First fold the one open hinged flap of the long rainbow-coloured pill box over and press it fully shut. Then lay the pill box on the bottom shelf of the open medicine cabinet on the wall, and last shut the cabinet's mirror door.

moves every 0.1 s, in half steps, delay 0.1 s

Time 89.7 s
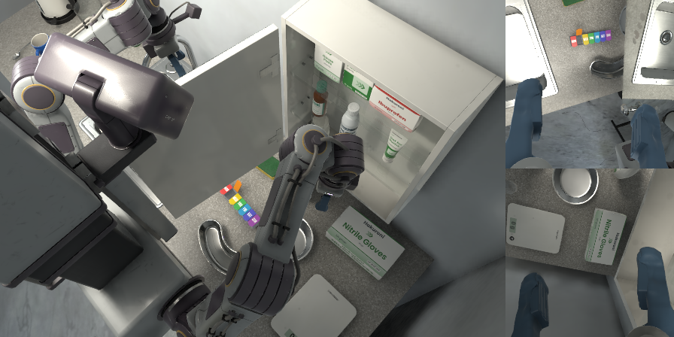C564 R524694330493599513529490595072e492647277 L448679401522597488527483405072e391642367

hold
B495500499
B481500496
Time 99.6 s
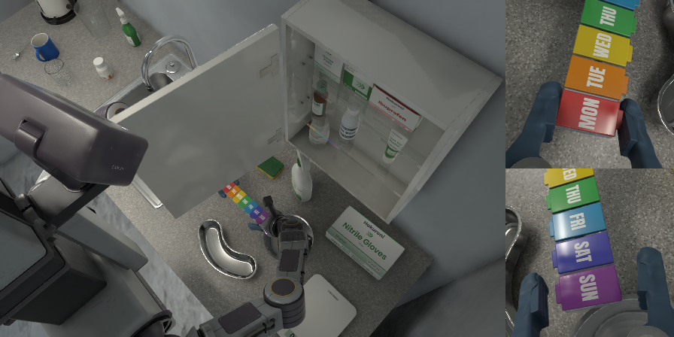C564 R481803353448568552571500571072e499725278 L458803376548574452429500429044e393714392

R500500500500500500460
R500500500500500500460 L500498500
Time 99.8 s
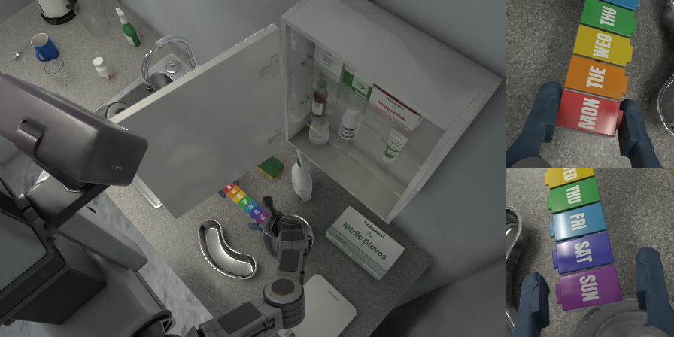C564 R481803353448568552571500571063e499725278 L458803376548574452429500429044e393714392

R500500500500500500460
R500500500500500500460
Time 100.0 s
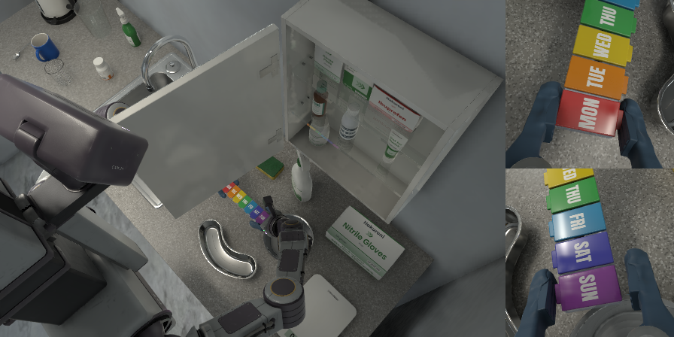C564 R481803353448568552571501571051e499725278 L458803376548574452429500429044e393714392

R502500500500500500460
R502500500500500500490
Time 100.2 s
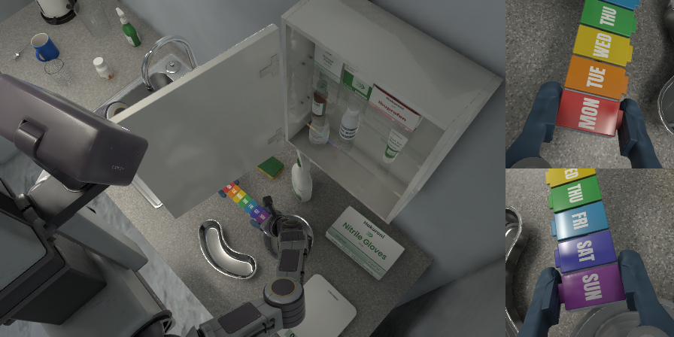C564 R481803353448568551571501571045e499725278 L458803376548574453430500429044e393714393

R500500502500500500490
R500500500500500500490
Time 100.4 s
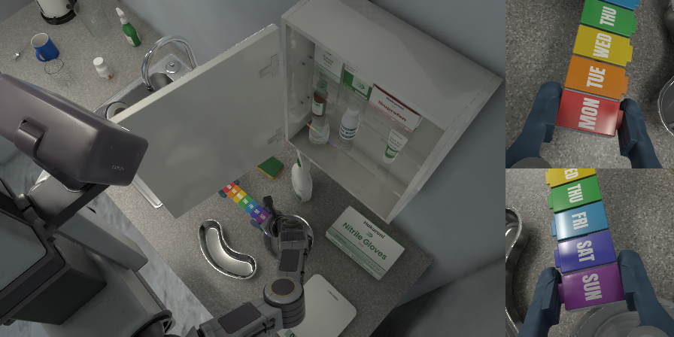C564 R481803353448568551570501571044e499725278 L458803376548574453430500429044e393714393

hold
hold
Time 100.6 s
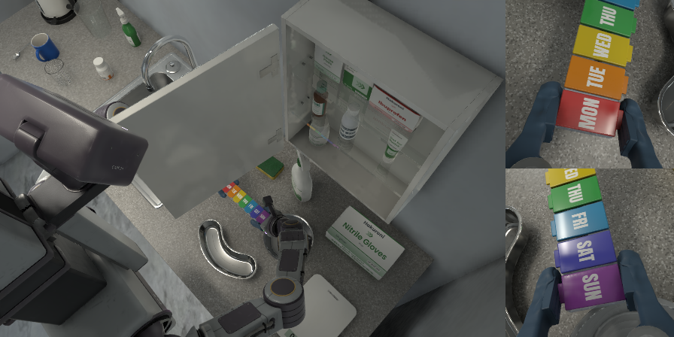C564 R481803353448568551571501571044e499725278 L458803376548574453430500429044e393714393

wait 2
L500500500500500500528
hold
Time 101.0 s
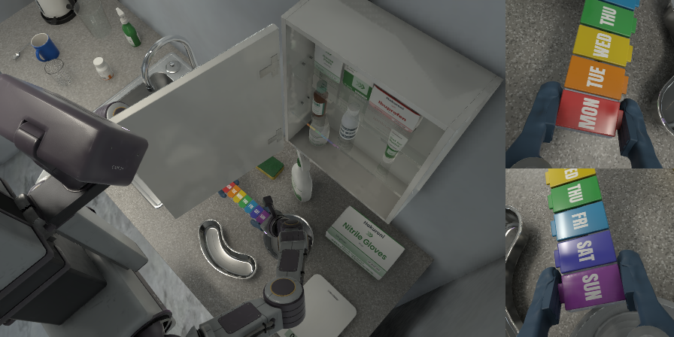C564 R481803353448568551570501571044e499725278 L458803376548574453430500429044e393714393

hold
hold
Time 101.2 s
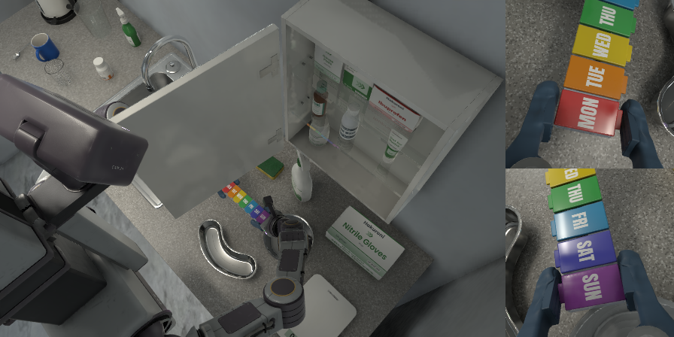C564 R481803353448568551571501571044e499725278 L458803376548574453430500429057e393714393

L500500500
hold
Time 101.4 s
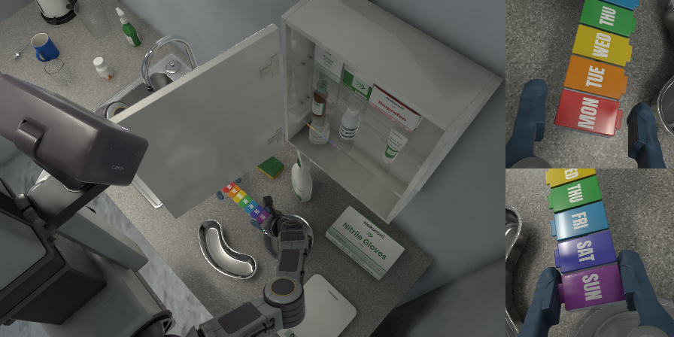C564 R481803353448568551571501571044e499725278 L458803376548574453430500429072e393714393

hold
hold
L494482506
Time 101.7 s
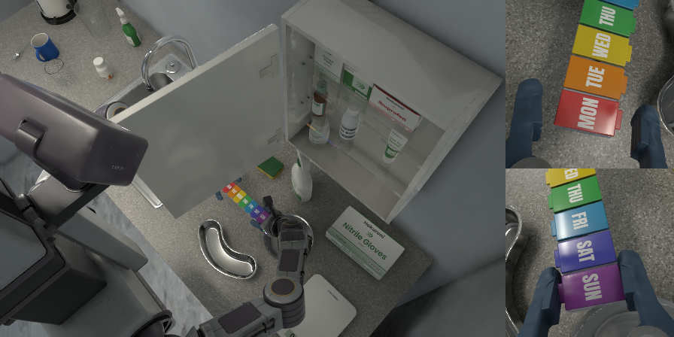C564 R481803353448568551570501571044e499725278 L458803376548574453430500429072e393714393

L484450516
R514486488504504502500 L474420528
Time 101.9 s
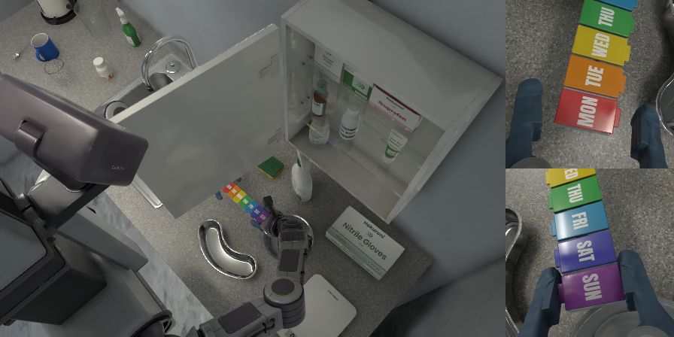C564 R481803353448568551571501571044e499725278 L457801377548574453430500429072e393713393

R538464464508512502500 L468408532
R562442442512520504500 L468404530
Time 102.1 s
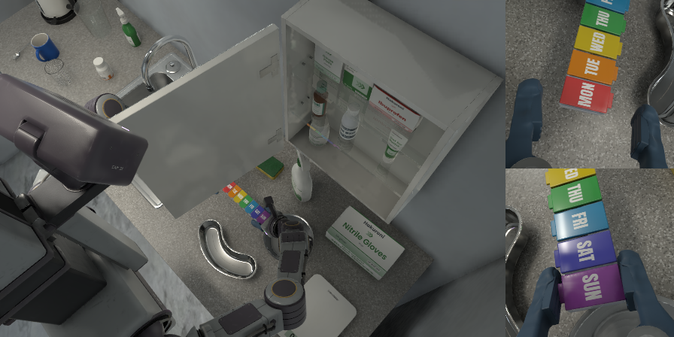C564 R484800351449567554572500569044e502724274 L454791380549574453430501428072e387704395

R572428430514524506500 L468404528
R572424430516524508500 L468402530498502500500
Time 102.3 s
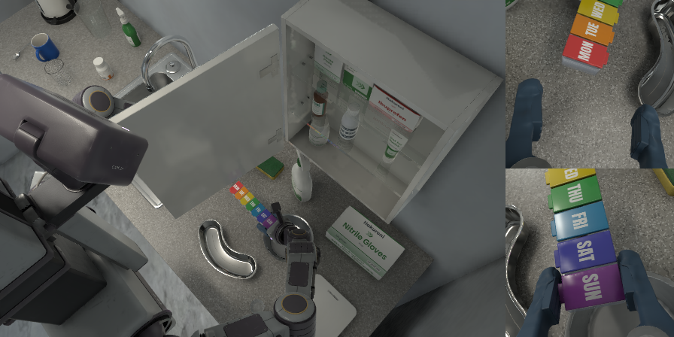C564 R490794344453564561578498563044e506720263 L451783383549574453430501428072e382697396

R570422430516524508500e522470380 L468404532
R568422432516524508500 L474422524
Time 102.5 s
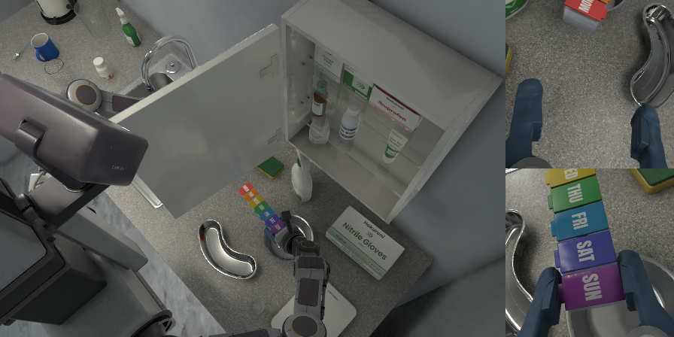C564 R495789339455561565581497558044e508718258 L449776385549573453430501429072e379694396

R566420434516524508500 L486454514
R562416440516522508500
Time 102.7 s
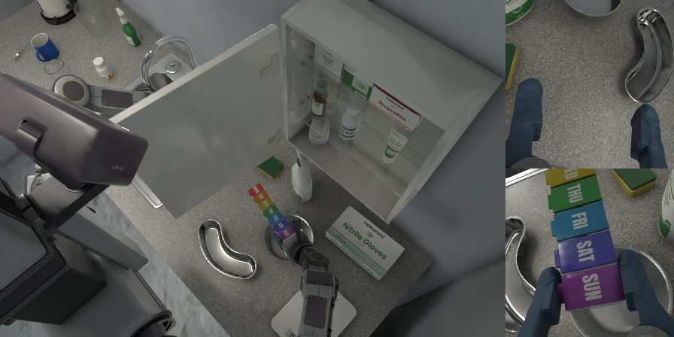C564 R502780332461556573586496550044e509714243 L446769387549573453430501429072e374689395

R558408448516522508500
R550400458516524508500
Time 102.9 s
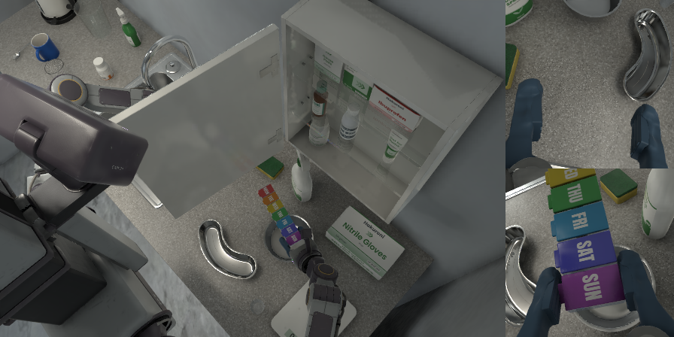C564 R508772327465551578590495544044e508711234 L446768388549573452430500429072e374688395

R542392468516524506500
R534386478516524506500
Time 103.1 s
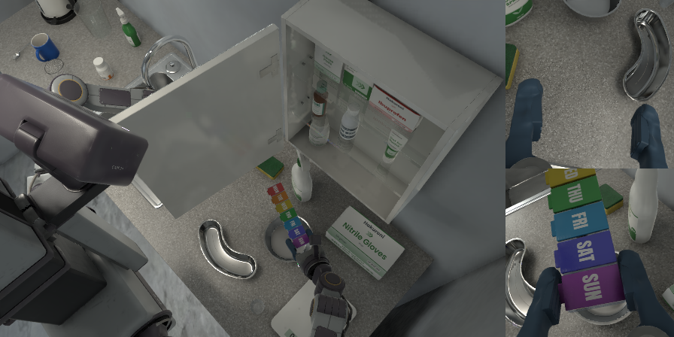C564 R511766324469548582592495538044e507710230 L446768388549573452430500429072e374688395

R528380488516524506500
R524376492516524508500
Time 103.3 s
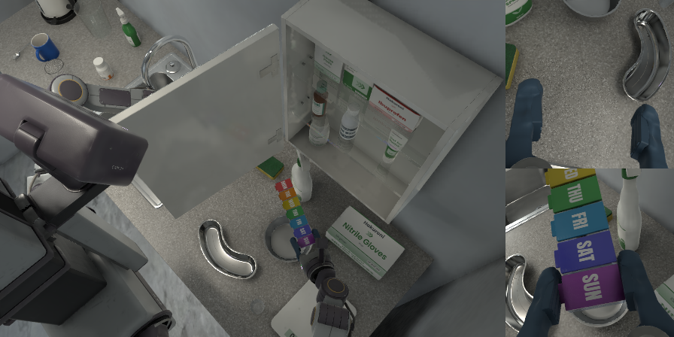C564 R514755322475544586595495531044e505707224 L446768388548573452430500429072e374688395

R522374494516524508500
R522374494516524506500
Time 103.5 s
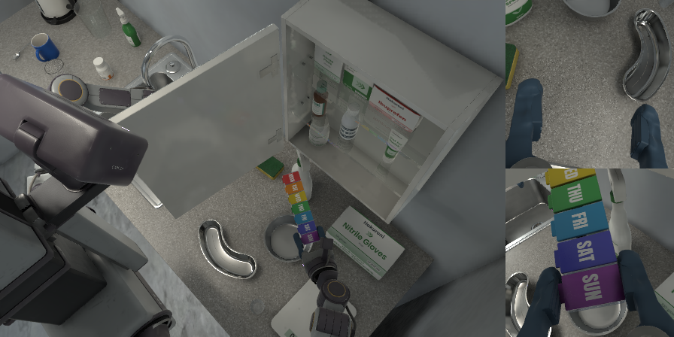C564 R516741321482538591598496521044e502704217 L446768388548573452430500429072e374688395

R522374494516524506500
R522374494516524506500
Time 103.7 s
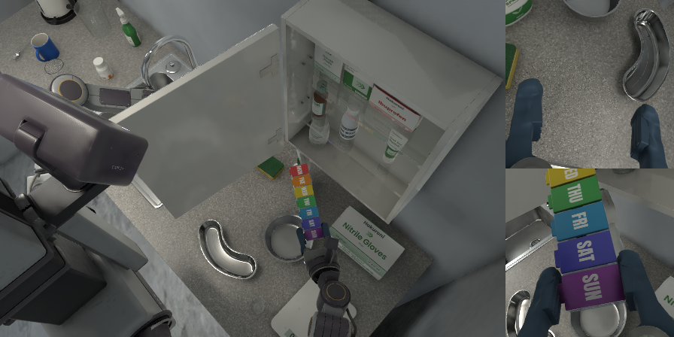C564 R518730321489533594599497513044e500703213 L446768388548573452430500429072e374688395

R522374494516522506500
R518398496512518506500
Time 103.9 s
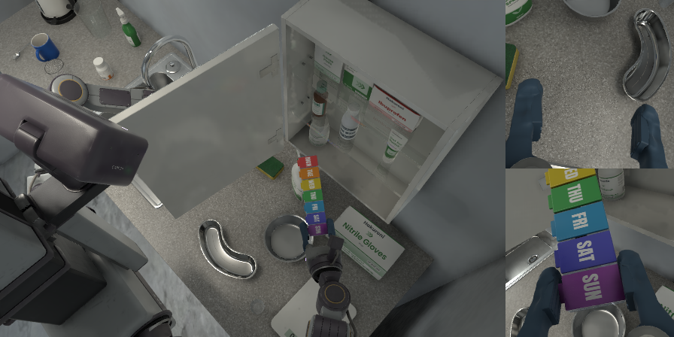C564 R520719320495529596600499506044e498701211 L446768388548573452430500429072e374688395

R512440498
hold
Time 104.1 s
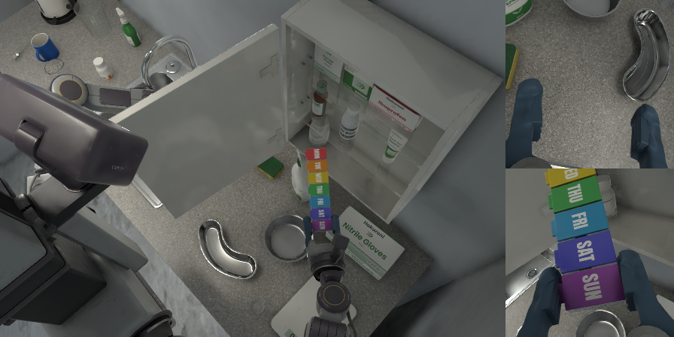C564 R522712320498526596600500502044e498700211 L446768388548573452430500429072e374688395

R502496500502502500500
hold
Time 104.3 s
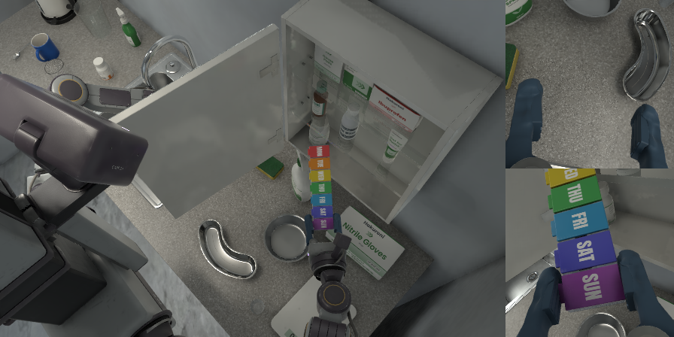C564 R522711320499526597600500501044e498700211 L446768388548573452430500429072e374688395

hold
hold
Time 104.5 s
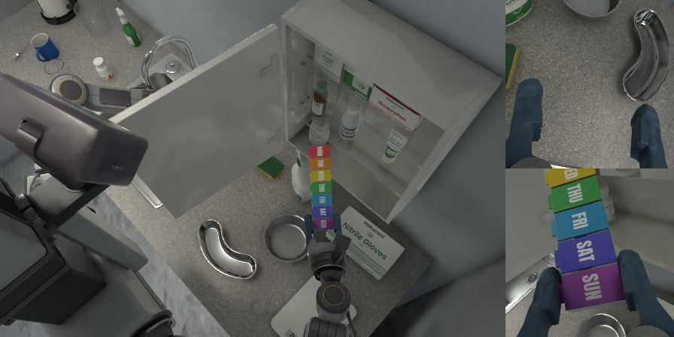C564 R522711320499526597600500501044e498700210 L446768388548573452430500429072e374688395

hold
R504546502486498498500
R512590506470496498500
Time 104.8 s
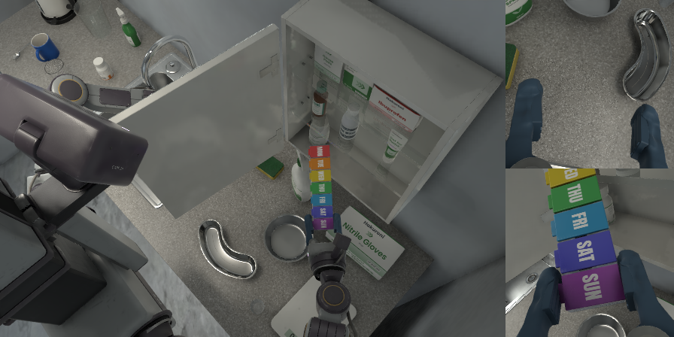C564 R522711320499526597600500501044e498700210 L446768388548573452430500429072e374688395

R522610516462494498500
R532600524462494498500e534494564
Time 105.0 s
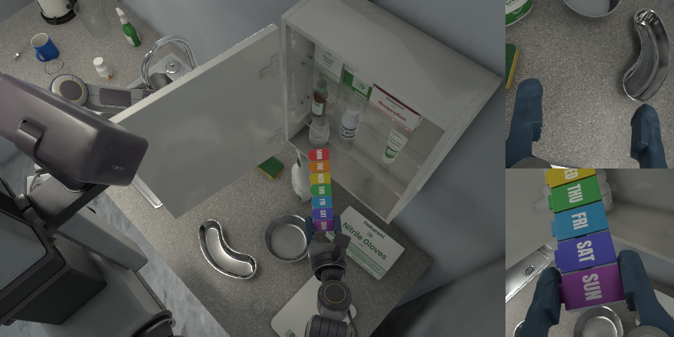C564 R523718320498533594600500502044e499700212 L446768388548573452430500429072e374688395

R542582534466494498500e536492578
R546566540470496498500e534490582
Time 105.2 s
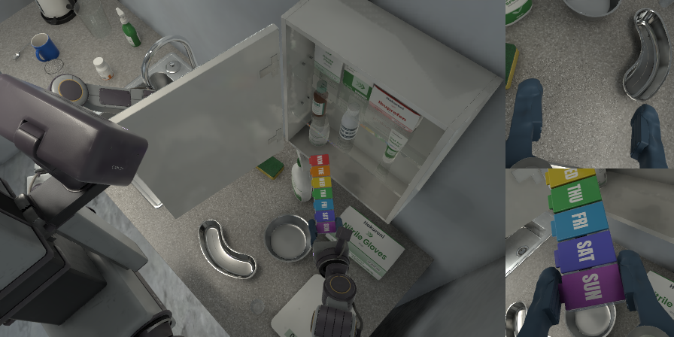C564 R526730323496546588600500505044e504699221 L446768388548573452430500429072e374688395

R552548546474498498500e530488590
R554536548478498498500
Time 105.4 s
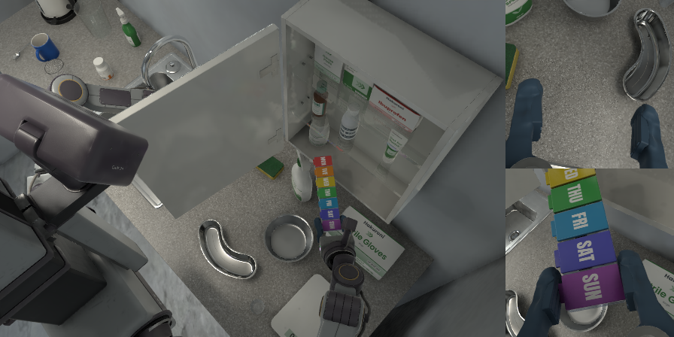C564 R531735327494554584600500507044e507698229 L446768388548573452430500429072e374688395

R554524550482500498500
R550520548484502498500
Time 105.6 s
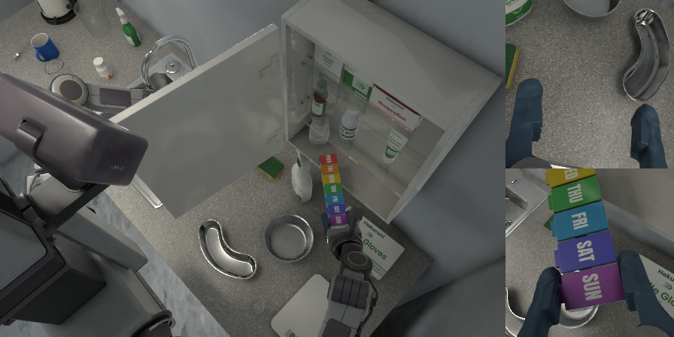C564 R536739331494560580600500508044e509697237 L446768388548573452430500429072e374688395

R548516544484502498500
R544514540486502498500
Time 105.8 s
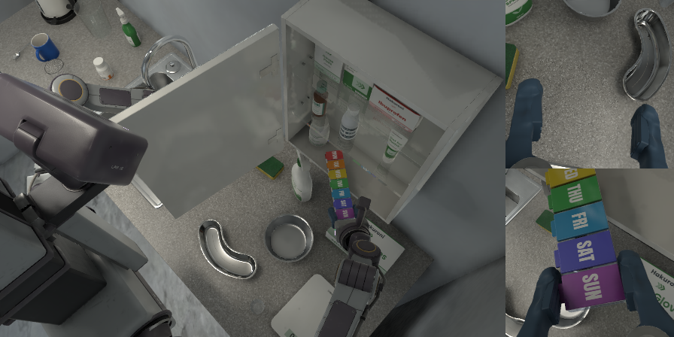C564 R539740334494563577600500507044e509696241 L446768388548573452430500429072e374688395

R530506528490502498500
hold
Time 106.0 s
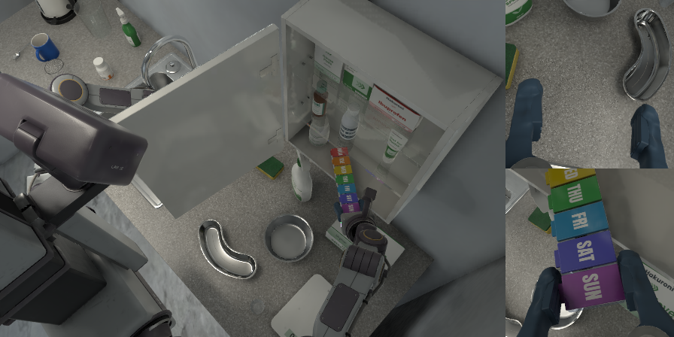C564 R544742339494567574600501507044e509695252 L446768388548573452430500429072e374688395

R504498504
hold
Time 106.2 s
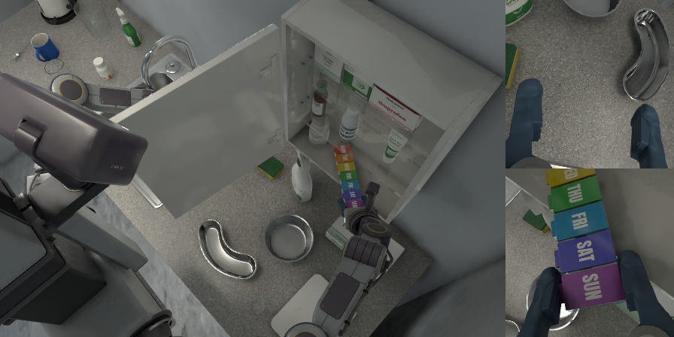C564 R545742340495569573600500506044e509695253 L446768388548573452430500429072e374688395

hold
hold
hold
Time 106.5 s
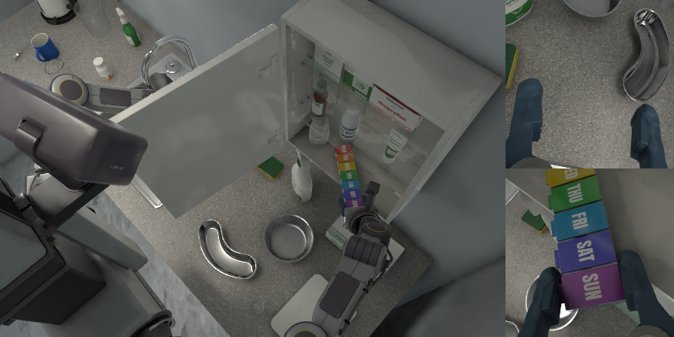C564 R545742340495568573600500506044e509695253 L446768388548573452430500429072e374688395

R502500502
R504504502
R504508504502500500500
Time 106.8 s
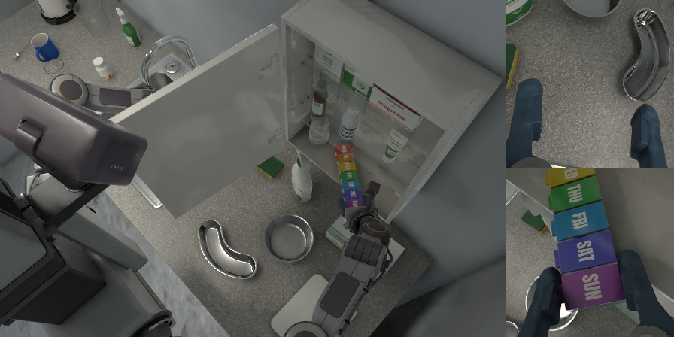C564 R545742340495568573600500506044e509695253 L446768388548573452430500429072e374688395

R504510502
R504512502
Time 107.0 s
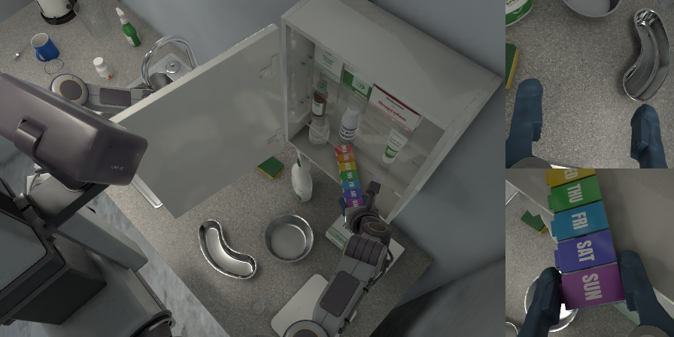C564 R545743340495568573600500507044e509695254 L446768388548573452430500429072e374688395

R504512502
R502512502
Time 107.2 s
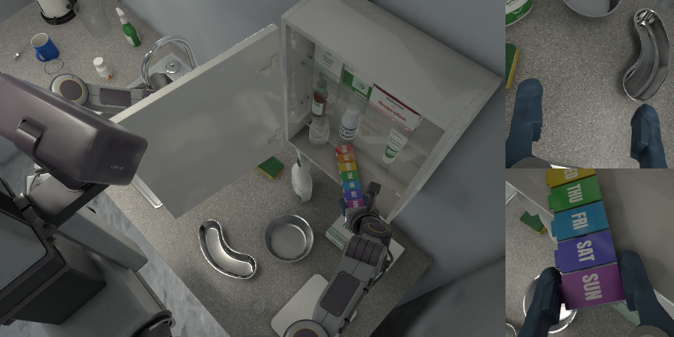C564 R546744340495568573600500506044e509696254 L446768388548573452430500429072e374688395

R500512500
R500512500
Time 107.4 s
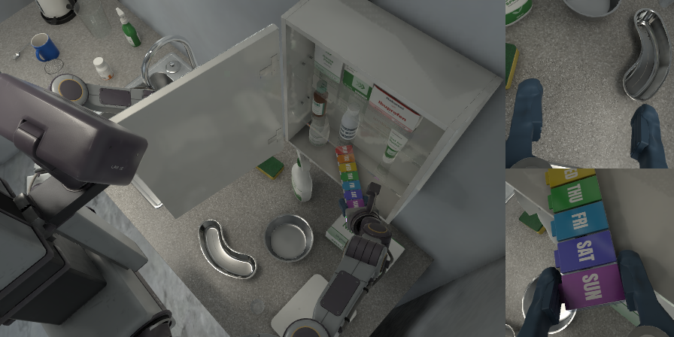C564 R546745340495568574600500506044e509697254 L446768388548573452430500429072e374688395

R500500500
hold
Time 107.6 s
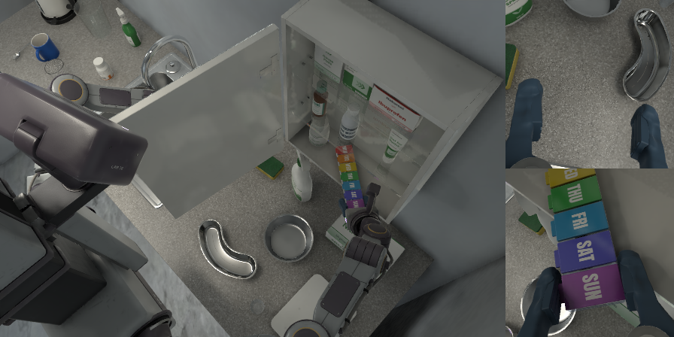C564 R546745340496567574600499507044e509697254 L446768388548573452430500429072e374688395

hold
hold
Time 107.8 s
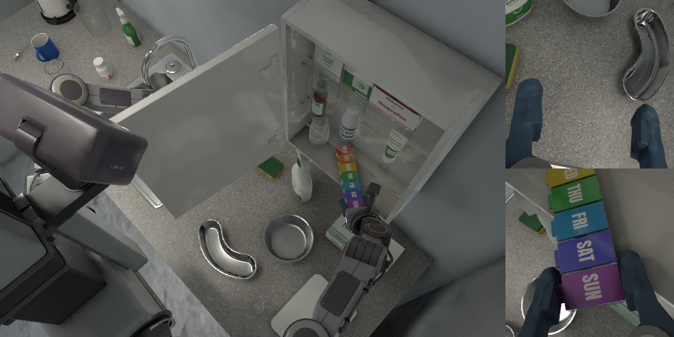C564 R546745341495568573600500506044e509697254 L446768388548573452430500429072e374688395

hold
hold
R500500500500500500514
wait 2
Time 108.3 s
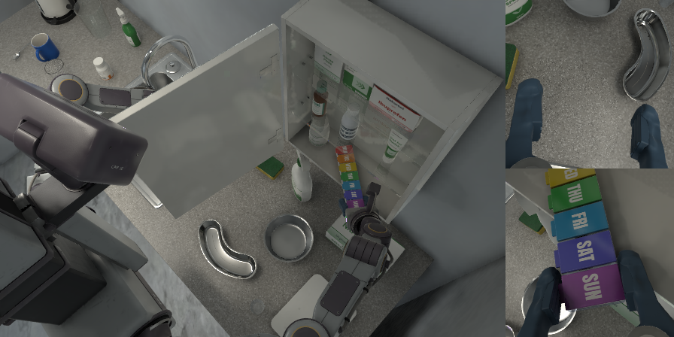C564 R546745340495568573600500506045e509697254 L446768388548573452430500429072e374688395

hold
hold
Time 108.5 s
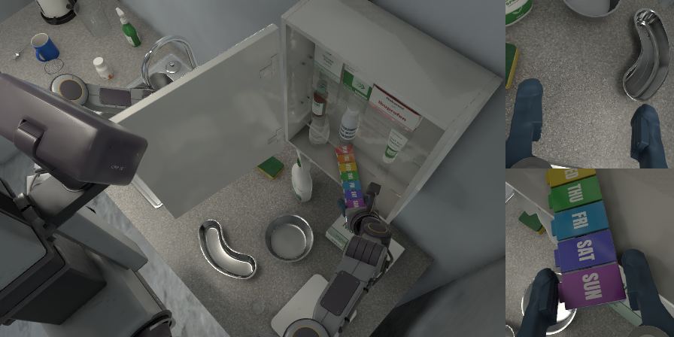C564 R546745340495568573600500506058e509697254 L446768388548573452430500429072e374688395

hold
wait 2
R502498472 L512462480496490494460
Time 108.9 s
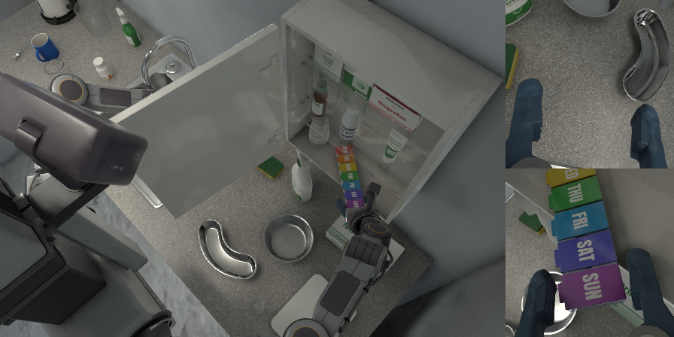C564 R546745340495568573600500506058e509697254 L446768388548573452430500429072e374688395

R502496446502502500500 L524424458490480488460
R502496430504506500500 L532398442486474482460
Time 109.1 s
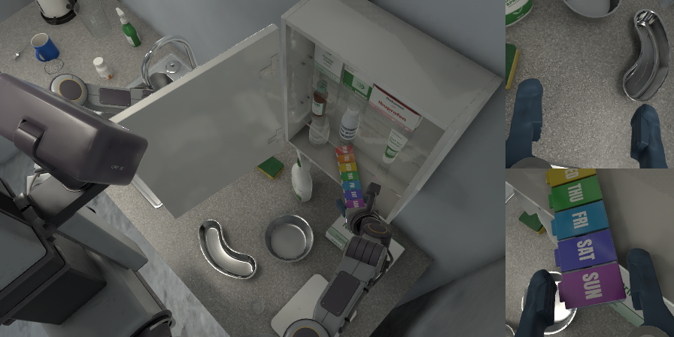C564 R546745338496568573600500506058e510696250 L447765386551572453432501427070e370686395

R494498436506508502500 L532394440486472480460
R462500452508512502500 L532392442486472480460
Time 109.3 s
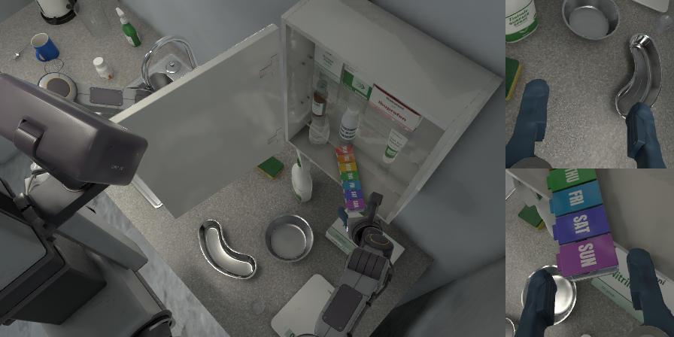C564 R546744332497567574600499504058e509697243 L450756380559567455439501421055e365685394

R424500468510514500500 L530398446486474482460
R396500488510516500500 L522430462490484488460
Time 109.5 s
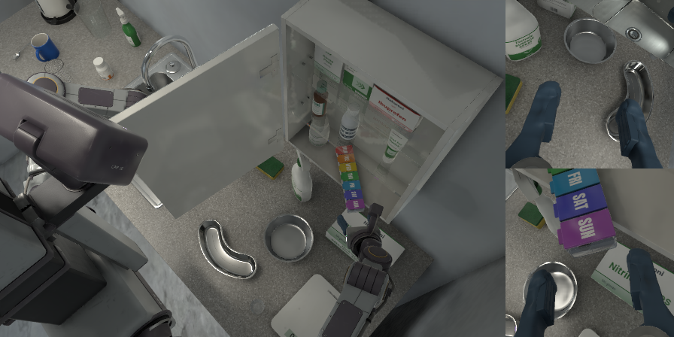C564 R542744328500565576600500500058e508698234 L453746375567561458446501416037e360683393

R392498508512516500500 L510466482494492494500
R418498536512516500500
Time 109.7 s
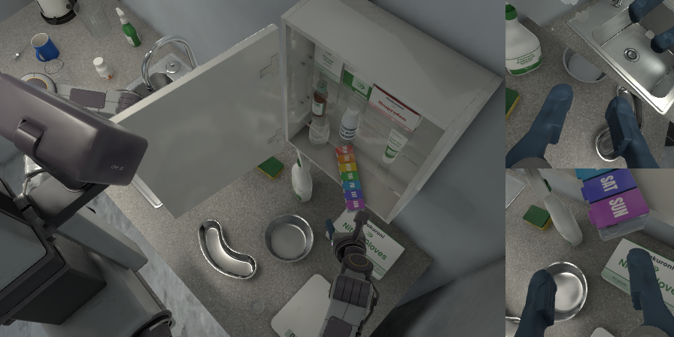C564 R533744327504562578600499495058e507699228 L455740372571558460450500413019e359683393

R452498558512516500500
R490498568510514500500
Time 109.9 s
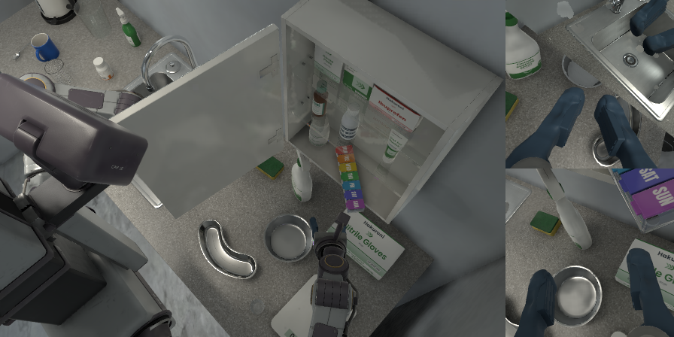C564 R526744330509560580599499489058e507700230 L455739372572557460451500413001e359683393

R518500564508512500500
R538500550506514500500
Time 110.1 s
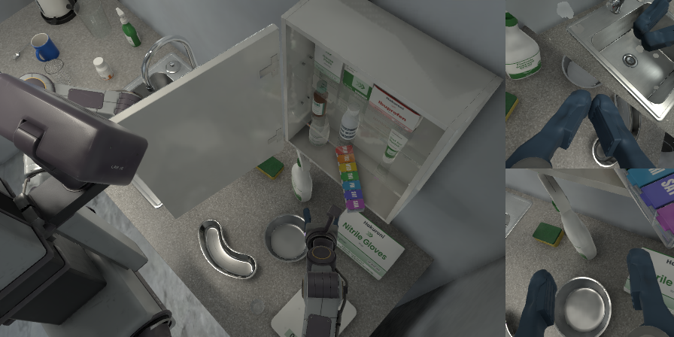C564 R525744335511558581599500486058e508700232 L455739372572557460451500413000e359683393

R548500536506516498500
R554498528508518498500
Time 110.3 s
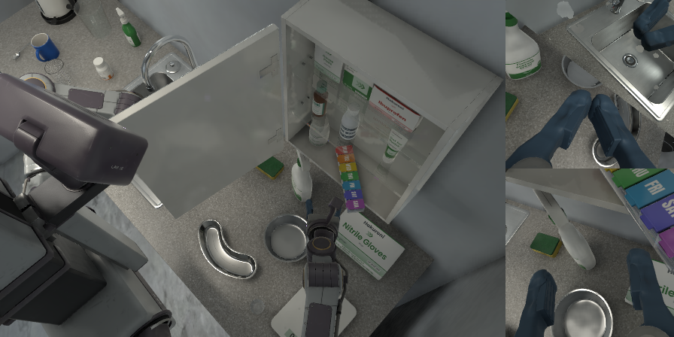C564 R529744341516556582598500481058e509700239 L455739372572557460451500413000e359683393

R558498526508520498500
R562498526508520496500
